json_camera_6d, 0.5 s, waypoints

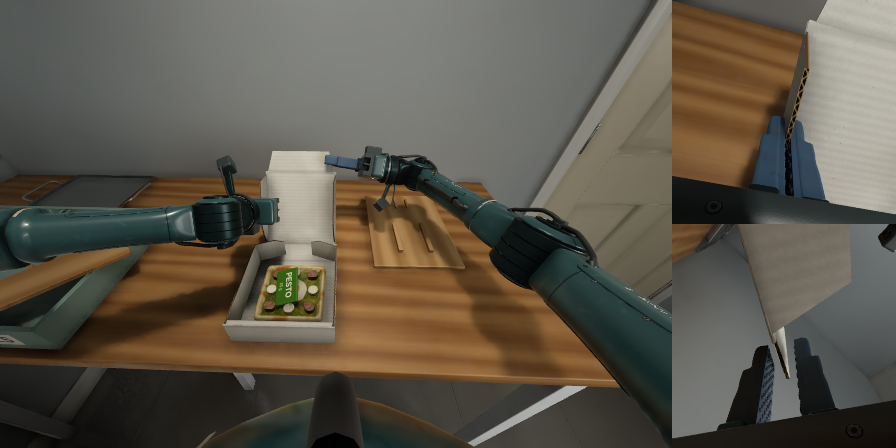R -14 -147 577, -99 -15 -3, 0 16 -99, 18. L -166 -42 568, 2 -17 98, 100 2 -2, 2. Base. Head 0 40. Camera 1330, 0 -77 -64
{"right": {"position": [-0.014, -0.147, 0.577], "rotation": [-0.156, 0.976, 0.153, 0.002, 0.155, -0.988], "gripper": 0.018}, "left": {"position": [-0.166, -0.042, 0.568], "rotation": [0.013, -0.985, -0.174, 1.000, 0.017, -0.021], "gripper": 0.002}, "base": [0.000, 0.000, 0.000], "head": [-0.002, 0.699]}

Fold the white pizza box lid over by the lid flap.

{"right": {"position": [-0.014, -0.147, 0.578], "rotation": [-0.156, 0.976, 0.150, 0.002, 0.152, -0.988], "gripper": 0.000}, "left": {"position": [-0.166, -0.039, 0.570], "rotation": [0.015, -0.985, -0.169, 1.000, 0.019, -0.021], "gripper": 0.000}, "base": [0.000, 0.000, 0.000], "head": [-0.003, 0.699]}
